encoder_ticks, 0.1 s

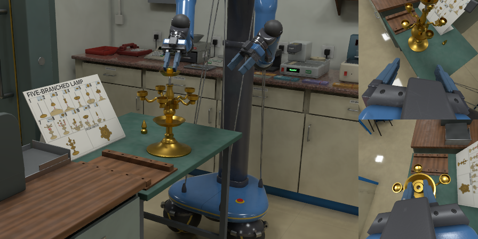R joints -29 28 92 -8 -75 10, 666 76 341, 68 22 -70, 31 -95 0, 27. L joints 30 -5 135 43 -104 -48, 443 255 324, 56 -44 -71, -62 -78 -1, 94. Torso joints 729. Base. Camera 2198 1083 673, -81 -51 -28, -54 84 2
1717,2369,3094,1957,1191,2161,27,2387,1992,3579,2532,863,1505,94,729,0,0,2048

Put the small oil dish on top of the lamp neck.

1717,2366,3089,1957,1199,2163,0,2387,1992,3579,2532,863,1505,94,729,0,0,2048
